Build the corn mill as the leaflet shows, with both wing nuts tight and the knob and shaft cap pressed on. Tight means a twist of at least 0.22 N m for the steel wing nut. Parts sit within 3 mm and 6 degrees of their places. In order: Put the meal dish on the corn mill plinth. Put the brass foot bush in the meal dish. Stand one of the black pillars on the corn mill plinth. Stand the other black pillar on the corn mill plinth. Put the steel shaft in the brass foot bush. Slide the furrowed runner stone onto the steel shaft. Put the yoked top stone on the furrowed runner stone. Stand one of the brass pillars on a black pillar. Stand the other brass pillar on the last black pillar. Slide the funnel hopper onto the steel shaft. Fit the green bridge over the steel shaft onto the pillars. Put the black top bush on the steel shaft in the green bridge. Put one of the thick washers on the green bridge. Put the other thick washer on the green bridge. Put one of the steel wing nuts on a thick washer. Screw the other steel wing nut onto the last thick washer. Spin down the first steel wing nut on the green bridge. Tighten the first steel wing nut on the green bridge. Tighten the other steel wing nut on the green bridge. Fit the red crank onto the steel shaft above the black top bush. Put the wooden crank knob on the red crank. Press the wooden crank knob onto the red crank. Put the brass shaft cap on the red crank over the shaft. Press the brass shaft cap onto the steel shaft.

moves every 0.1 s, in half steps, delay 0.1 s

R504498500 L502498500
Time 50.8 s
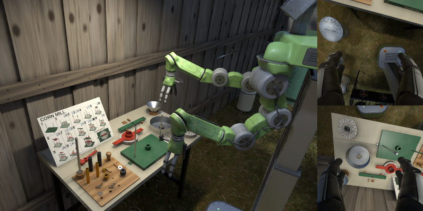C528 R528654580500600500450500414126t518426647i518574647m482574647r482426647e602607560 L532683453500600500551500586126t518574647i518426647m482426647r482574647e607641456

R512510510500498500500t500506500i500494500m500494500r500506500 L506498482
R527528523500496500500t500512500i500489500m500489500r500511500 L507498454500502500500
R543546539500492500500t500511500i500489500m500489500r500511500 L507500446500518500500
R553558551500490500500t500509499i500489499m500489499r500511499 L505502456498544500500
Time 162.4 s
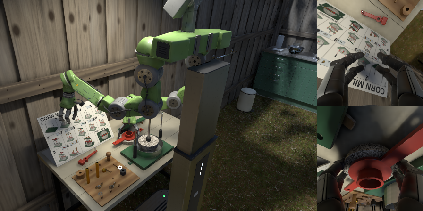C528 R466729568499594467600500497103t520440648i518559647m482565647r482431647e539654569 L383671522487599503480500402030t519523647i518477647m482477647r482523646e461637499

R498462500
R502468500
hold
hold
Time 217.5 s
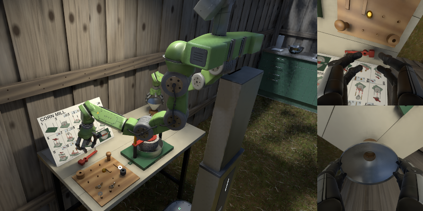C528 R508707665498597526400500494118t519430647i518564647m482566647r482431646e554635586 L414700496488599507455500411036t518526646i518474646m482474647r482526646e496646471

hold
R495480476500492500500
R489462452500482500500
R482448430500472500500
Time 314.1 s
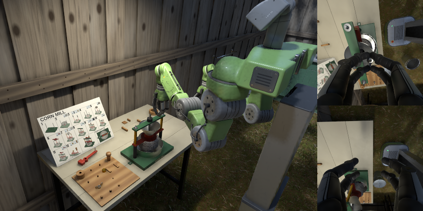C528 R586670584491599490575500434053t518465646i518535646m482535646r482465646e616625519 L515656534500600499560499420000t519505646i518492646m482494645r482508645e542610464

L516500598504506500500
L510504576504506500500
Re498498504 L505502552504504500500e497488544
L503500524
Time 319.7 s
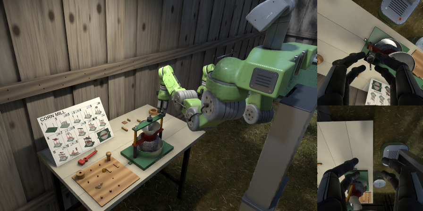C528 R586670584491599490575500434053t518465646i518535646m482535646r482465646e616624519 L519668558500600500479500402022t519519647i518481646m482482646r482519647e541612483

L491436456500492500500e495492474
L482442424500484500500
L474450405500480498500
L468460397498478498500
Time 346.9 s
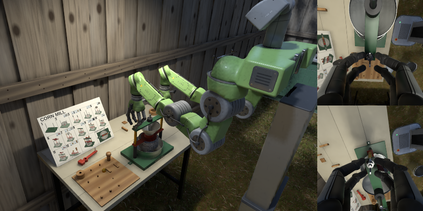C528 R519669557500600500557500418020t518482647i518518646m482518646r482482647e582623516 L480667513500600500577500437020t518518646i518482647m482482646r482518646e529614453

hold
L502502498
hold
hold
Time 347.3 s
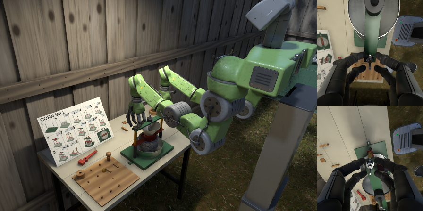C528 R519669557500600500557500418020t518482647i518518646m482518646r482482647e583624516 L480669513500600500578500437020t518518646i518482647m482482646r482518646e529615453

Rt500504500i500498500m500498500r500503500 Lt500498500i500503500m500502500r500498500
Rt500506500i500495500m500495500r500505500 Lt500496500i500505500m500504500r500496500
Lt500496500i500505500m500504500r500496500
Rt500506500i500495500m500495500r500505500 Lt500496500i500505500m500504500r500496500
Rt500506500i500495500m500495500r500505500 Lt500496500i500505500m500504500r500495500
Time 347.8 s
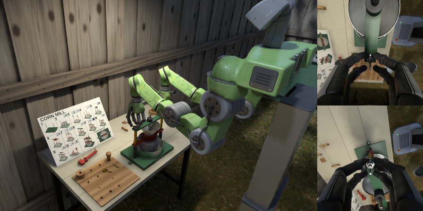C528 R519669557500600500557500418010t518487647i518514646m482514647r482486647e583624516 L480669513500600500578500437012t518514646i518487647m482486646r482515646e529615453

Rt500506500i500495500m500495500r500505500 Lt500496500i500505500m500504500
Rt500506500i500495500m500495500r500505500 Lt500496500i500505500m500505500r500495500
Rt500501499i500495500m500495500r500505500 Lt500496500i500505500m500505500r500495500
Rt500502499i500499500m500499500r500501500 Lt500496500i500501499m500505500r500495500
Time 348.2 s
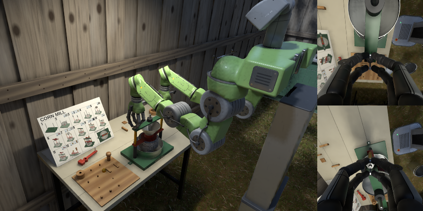C528 R519669557500600500557500418001t518492648i518510647m482509647r482491647e583624516 L480669513500600500578500437003t518510646i518491647m482490646r482510647e529615453

Rt500512494i500484492m500485492r500515492 Lt500501500i500500499m500505500r500500499
Rt500523488i500471482m500472483r500529482 Lt500491495i500516492m500514493r500486493
Rt500529482i500463474m500464474r500538473 Lt500481489i500531482m500527483r500473483
Rm500465475r500536474 Lt500473483i500539473m500537473r500463474
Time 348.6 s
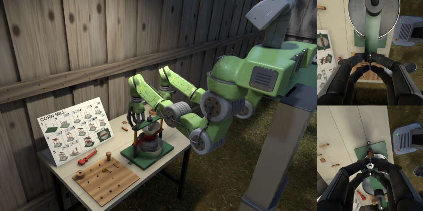C528 R519669557500600500557500418000t518494647i518508646m482507646r482493646e583624516 L480669513500600500578500437000t518508646i518493646m482493647r482508646e529615453

Rr500535476 Lt500474485i500537475m500535475
Lt500475485i500536475r500464476
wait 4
L504496498
R504494498 L504494498
hold
hold
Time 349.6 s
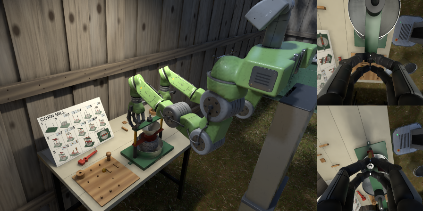C528 R519669557500600500557500418000t518494646i518508646m482507646r482494646e583624516 L480669513500600500578500437000t518507645i518494646m482494646r482507645e529615453

R504494496500542500500 L504494496500544500500
R504494496500586500500 L504494496500588500500
R504494496500602500500 L504494496500606500500
R504494496500604502500 L504494496500606500500
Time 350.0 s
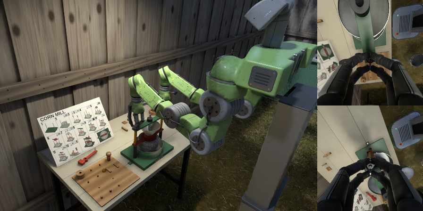C528 R519669558500600500530500405000t518494646i518507646m482507646r482494646e583626516 L480669513500600500554500416000t518507645i518494646m482494646r482507645e529616453

R504496496500604502500e496508504 L504494496500608500500e494524508
R502496496500606500500 L504494496500608502500
R502496496500606500500i500466476r500531478 L504494496500606500500
R502496496500606500500i500468477r500530479e496504504 L504496496500606500500
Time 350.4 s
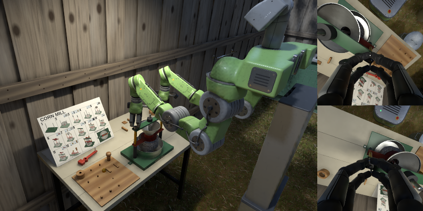C528 R520669558500600500456500410000t518492647i518505645m482510646r482497645e582628516 L480669513500600500478500402000t518507645i518493646m482494646r482507646e529621453

R502496496500606500500i500469478m500460474r500528480 L504496496500608500500
R502496498500606502500t502531481i500471479r500527481e498498504 L504494496500606500500
R502496498500598502500i500472480r500525482 L504496496500596500500
R502496498500586500500t503534480i500475482r500524483e498498504 L502496496500582502500
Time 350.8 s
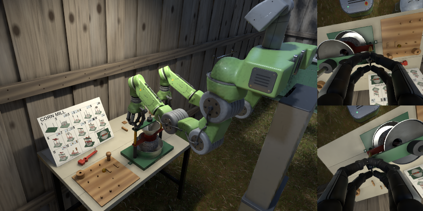C528 R520669557500600500407500464000t516488648i518501644m482514647r482499644e582629517 L481669513500600500416501446000t518506645i518493646m482495645r482509646e528625454

R502498498502572500500i500477483m500456472r500522484 L502496496500566502500
R502498498502558500500i499478484r499521485 L502496496500552500500
R502498500500538500500i499480486m499455471r499520486 L502496496500532500500t500479487m500531477r500461474
hold
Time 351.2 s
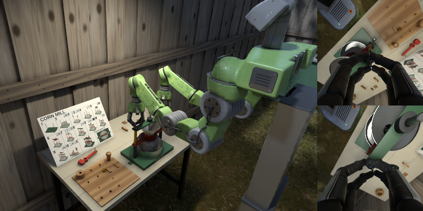C528 R520669557500600500401500511000t515486649i518499643m482516648r482501643e581629517 L481669513500600500400500492000t519505645i518491647m482497645r482510647e528627455

Rt505537478i499482488m499454470r499519487
R502500500t506537478i499482488m499454470r499518487
Rt503530485i499486492m499463480r499514491 Lt500484491i500531482m500524484r500469482
Rt502511496i500495497m500486495r500505497 Lt500494497i500512495m500509495r500488495
Rt500499500i500501500m500500501r500499500 Lt500501500i500500501m500499500r500500501
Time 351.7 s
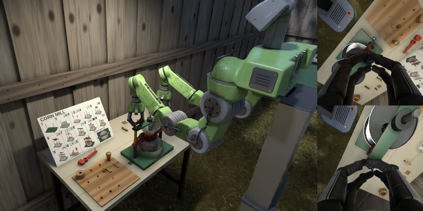C528 R520669557500600499401501515000t514485649i518499643m482517648r482501644e581629517 L481669513500600500400500496000t519505645i518491647m482497645r482511647e528627455

Rt501499500i500501500m500501500r500499500 Lt500501500i500499500r500501500
Rt501499500i500502500m500500499r500498500 Lt500502500i500499500m500498500r500501500
Rt501499499i500503500m500500499r500497500 Lt500502500i500499499m500498500r500501499
Rt501497499i500509501m500502499r500492501 Lt500506500i500496499m500492500r500504499
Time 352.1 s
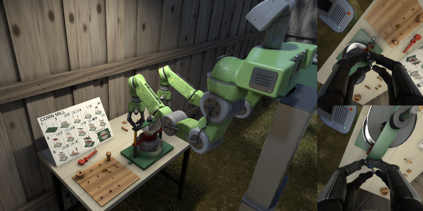C528 R520669557500600500402500519002t514482649i518500643m482521649r482500644e581629517 L481669513500600501400500497003t519507645i518488648m482495645r482514648e528627455

Rt502496498i500514502m500504498r500486502 Lt500512501i500490499m500486501r500510499
Rt504498497i500514502m500503497r500486502 Lt500517501i500484499m500481501r500515499
Rt504501498i500510502m500501498 Li500488500r500510500
Rt502503499m500497499r500494501 Lt500508500i500494500
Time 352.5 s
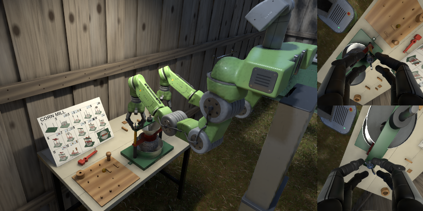C528 R520669557500600500402501520019t517478647i518513645m482524646r482486646e581630517 L481669513500600500400500498028t519521646i518477647m482480646r482524646e528627455

Ri500503501m500495500 Lt500503500m500496500
Rt500503500i500502501
Ri500498500m500498500r500502500
Rt500510497i500487496m500488496r500513496
Rt500516493i500478490m500478491r500522490
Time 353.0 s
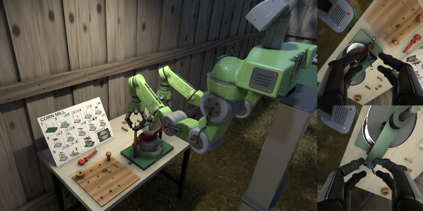C528 R520669557500600500402500520021t518480647i518517646m482521647r482483646e581630517 L481669513500600500400500498037t519526646i518473647m482474647r482527647e528627455

Ri500481491m500479491r500519491
R502496498500496502500t500513495i500492497m500483494r500508497 L502496498500494500500
R502492498500492502500t500509498i500505504m500488497r500495504 L502492498500490500500
R502482498500492500500t500507498i500509505m500492498r500491505 L502480498500490500500
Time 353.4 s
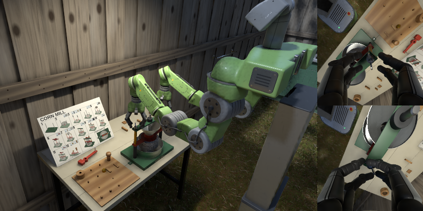C528 R520669557500600500402500517001t518482646i518499639m482520646r482502638e581630517 L481669513500600500400500496037t519526646i518473647m482474647r482527647e528627455

R504468500502496500500t500505499i500509505m500495499r500490505 L500464494
R516450504502498500500t500503499i500508503m500496499r500492503 L488446480500502500500
R536448509502500500500i500508502m500499500r500492502 L473442463500510500500
R562458521504500500500t500496501i500510502m500503501r500490502 L459464443500518500500
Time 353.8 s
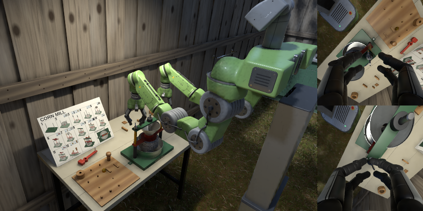C528 R521663558500600500401500513006t518486645i518508644m482515645r482492644e582626517 L479662512500600500400500492037t519526646i518473647m482474647r482527647e527622454

R583472530504500498500m500503501r500492502 L446498431500524500500
R593480534504500498500 L446538433500526500500
R595484536504500496500 L455568443498524500500
R595490538506500496500e558464487 L463584451498522502500
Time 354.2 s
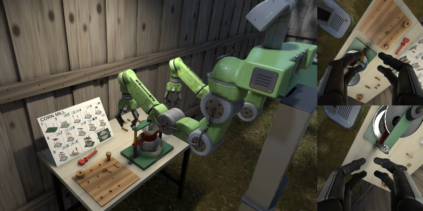C528 R536656564499600504401499513018t518483646i518517646m482517646r482483646e592623516 L469661499500600501400500508037t519526646i518473647m482474647r482527647e523623449

R595496538506500498500 L465590457500522502500
R595500536506502498500 L467590457502522502500
R597506534506502498500 L467592457500522502500
R595512534506500498500 L467592457500522502500
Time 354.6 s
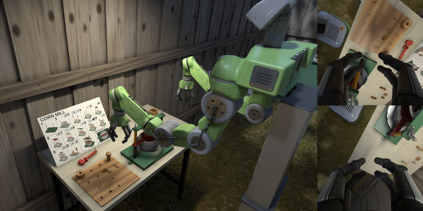C528 R556655572500600508401499513019t518482646i518518646m482518646r482482646e604619513 L460680489501600500403501525037t519526646i518473647m482474647r482527647e520636444

R593518534504500496500 L465590457500522502500
R591520534504500496500 L465590459502520504500
R585518532506500498500 L469584461502520504500
R569514524 L477566467500516502500
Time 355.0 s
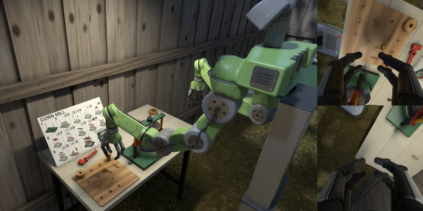C528 R576658580501599511401499513019t518482646i518518646m482518646r482482646e613623511 L453700480501600500408501540037t519526646i518473647m482474647r482527647e518643440

R546510515 L483542478500510502500
R524504507502500498500 L492522490
L500506496500502504500
hold
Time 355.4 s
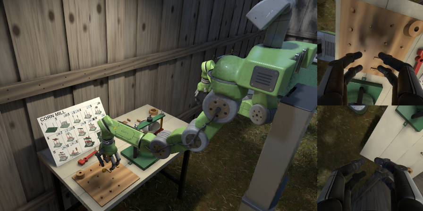C528 R586660584501599514401500513019t518482646i518518646m482518646r482482646e616625510 L449710475501600500412501548037t519526646i518473647m482474647r482527647e516644438

hold
hold
hold
R500500498 L500500500
R500502500 L500502500
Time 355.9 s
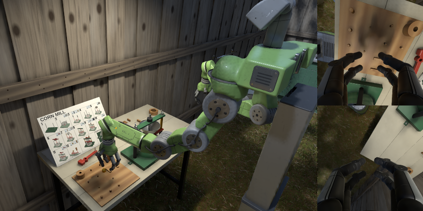C528 R586660584502599514401500513019t518482646i518518646m482518646r482482646e616625510 L449710475500600500412500548037t519526646i518473647m482474647r482527647e517645438

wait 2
L502498500
hold
B502500500
B509500500
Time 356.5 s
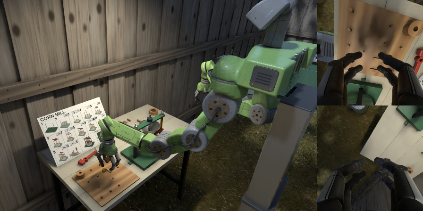C528 R586661584502599514401500513019t518482646i518518646m482518646r482482646e616626510 L449711475500600500412500548037t519526646i518473647m482474647r482527647e517645438

B519500500
B528500500
L494504504500500498500 B536500500
B543500500
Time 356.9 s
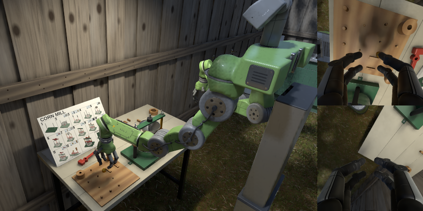C528 R582660588501599514401500513019t518482646i518518646m482518646r482482646e610626515 L444710479499600500412499548037t519526646i518473647m482474647r482527647e511645443

B548500500
B550500500
B550500501
B548500501
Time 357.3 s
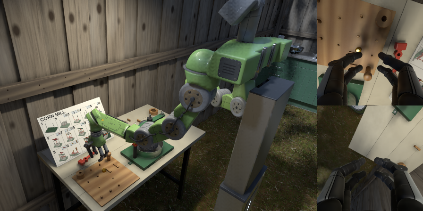C528 R566661603502599514401500513019t518482646i518518646m482518646r482482646e596626528 L428711493500600500412500548037t519526646i518473647m482474647r482527647e496644456

B544500500
B539500500
B532500500
L504496498 B522500500
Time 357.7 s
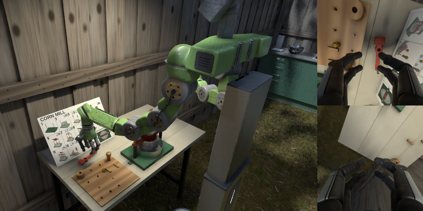C528 R551661616502599514401500513019t518482646i518518646m482518646r482482646e581626541 L414711506500600500412500548037t519526646i518473647m482474647r482527647e482645469

B512500500
hold
hold
hold
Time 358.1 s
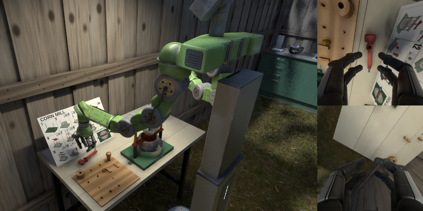C528 R546661620502599514401500513019t518482646i518518646m482518646r482482646e577626545 L409711510500600500412500548037t519526646i518473647m482474647r482527647e478645473

hold
hold
hold
hold
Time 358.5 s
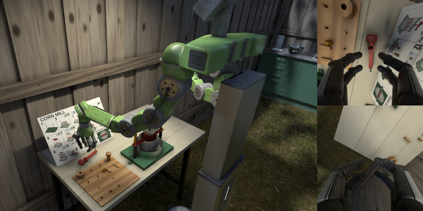C528 R547660619502599514401500513019t518482646i518518646m482518646r482482646e577626545 L410711510500600500412500548037t519526646i518473647m482474647r482527647e477644473

hold
hold
hold
L502516502e496510504
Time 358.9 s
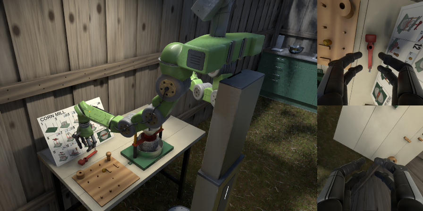C528 R547661619502599514401500513019t518482646i518518646m482518646r482482646e577626545 L409711510500600500412500548037t519526646i518473647m482474647r482527647e477645473

L500536506
L498538508500502500500
L498526506
L502514502
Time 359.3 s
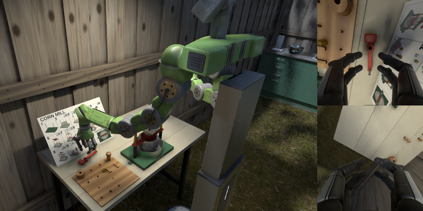C528 R547660620502599514401500513019t518482646i518518646m482518646r482482646e577626546 L409716511500600500412500548037t519526646i518473647m482474647r482527647e476646474

L504502498
hold
hold
hold
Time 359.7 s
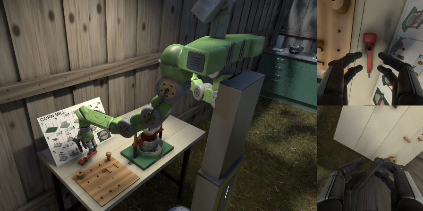C528 R547661619502599514401500513019t518482646i518518646m482518646r482482646e577626545 L409718511500600500413500549037t519526646i518473647m482474647r482527647e477646474

hold
hold
L500518498
L500536494
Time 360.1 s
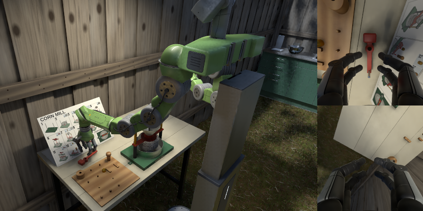C528 R547661620502599514401500513019t518482646i518518646m482518646r482482646e577626546 L409719511500600500413500549037t519526646i518473647m482474647r482527647e476646474

L502542494
L500536496
L500530498
L502522498
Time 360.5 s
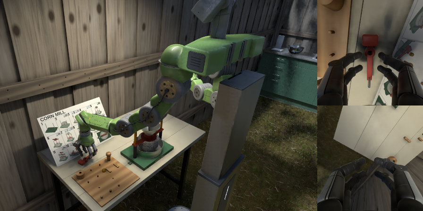C528 R547661619502599514401500513019t518482646i518518646m482518646r482482646e577626545 L409727511500600500413500549037t519526646i518473647m482474647r482527647e475646475

L502512498
hold
hold
hold
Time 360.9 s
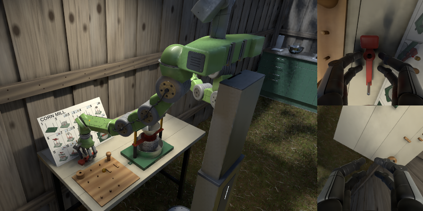C528 R547661619502599514401500513019t518482646i518518646m482518646r482482646e577626545 L409730511500600500413500549037t519526646i518473647m482474647r482527647e474645475

Lt500496500i500505500m500505500r500495500
L504498498
Lt500496500i500505500r500495500
Lt500496500i500505500m500505500r500495500
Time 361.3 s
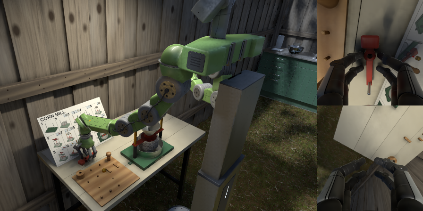C528 R547661619502599514401500513019t518482646i518518646m482518646r482482646e577626545 L409730511500600500413500549030t519523646i518477647m482477647r482523647e474645475

Lt500496500i500505500m500505500r500495500
Lt500496500i500501500m500505500r500495500
Lt500501500m500505500r500495500
Lm500505500r500495500
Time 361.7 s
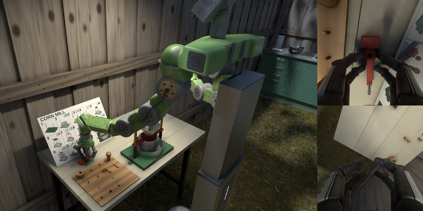C528 R547661619502599514401500513019t518482646i518518646m482518646r482482646e577626545 L409730511500600500413500549026t519520647i518479647m482483647r482518647e474646475

Lm500505500r500495500
Lm500501500r500495500
Lt500495498i500509497m500508497r500493497
Lt500484494i500524490m500522489r500478489
Lt500475489i500537481m500535480r500466479
